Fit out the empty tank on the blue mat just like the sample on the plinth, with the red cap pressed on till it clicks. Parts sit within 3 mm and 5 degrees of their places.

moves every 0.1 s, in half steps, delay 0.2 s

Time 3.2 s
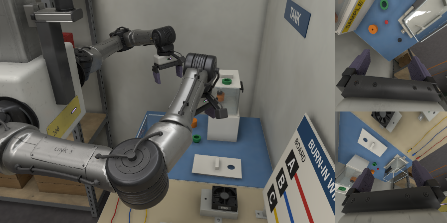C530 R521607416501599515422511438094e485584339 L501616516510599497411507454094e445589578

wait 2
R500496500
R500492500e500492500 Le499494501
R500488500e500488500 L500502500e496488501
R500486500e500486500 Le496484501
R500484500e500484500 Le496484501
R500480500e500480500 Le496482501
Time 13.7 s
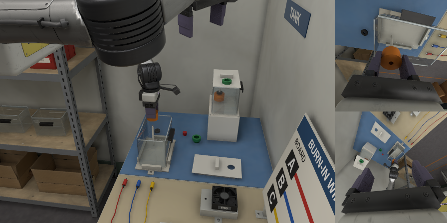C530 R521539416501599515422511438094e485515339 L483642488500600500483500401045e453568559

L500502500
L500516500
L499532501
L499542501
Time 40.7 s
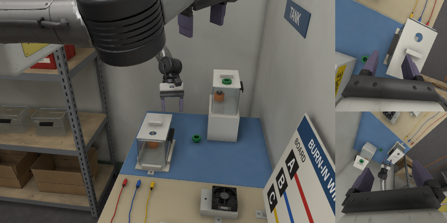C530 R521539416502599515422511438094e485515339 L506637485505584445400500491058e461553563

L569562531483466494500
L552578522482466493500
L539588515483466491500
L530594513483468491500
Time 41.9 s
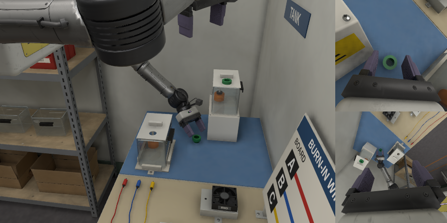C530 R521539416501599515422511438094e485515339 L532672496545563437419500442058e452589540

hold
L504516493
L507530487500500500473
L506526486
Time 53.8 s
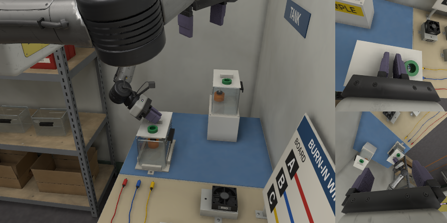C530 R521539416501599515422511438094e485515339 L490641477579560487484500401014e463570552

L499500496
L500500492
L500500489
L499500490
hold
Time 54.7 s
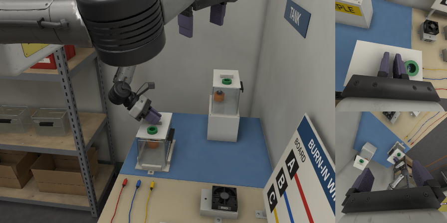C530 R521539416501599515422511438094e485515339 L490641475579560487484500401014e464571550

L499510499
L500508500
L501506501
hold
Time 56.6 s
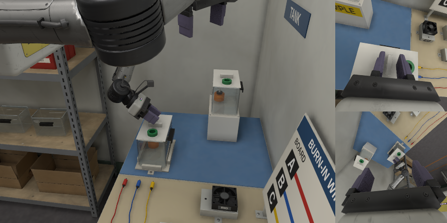C530 R521539416501599515422511438094e485515339 L488637475579560487484500401031e463570551

L440442511
L449454508
L459466507
L477480503
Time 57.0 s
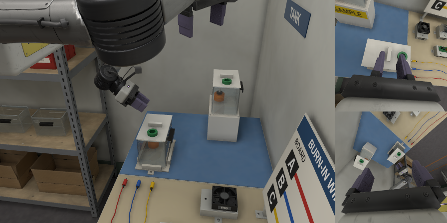C530 R521539416501599515422511438094e485515339 L476625478579560487484500401031e460567556

hold
hold
hold
L500500500
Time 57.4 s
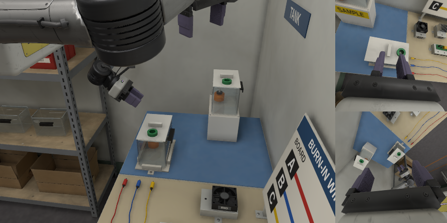C530 R521539416501599515422511438094e485515339 L472621478579560487484500401031e457566558

hold
hold
hold
hold
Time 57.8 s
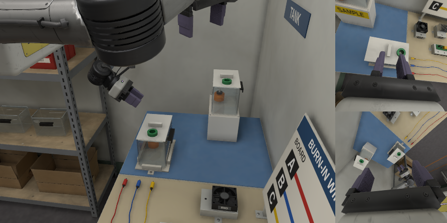C530 R521539416501599515422511438094e485515339 L472621478579560487484500401031e457566558

hold
hold
hold
hold
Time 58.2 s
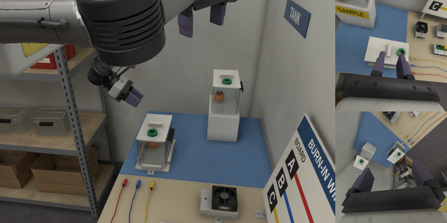C530 R521539416501599515422511438094e485515339 L472621478579560487484500401031e457566558

done
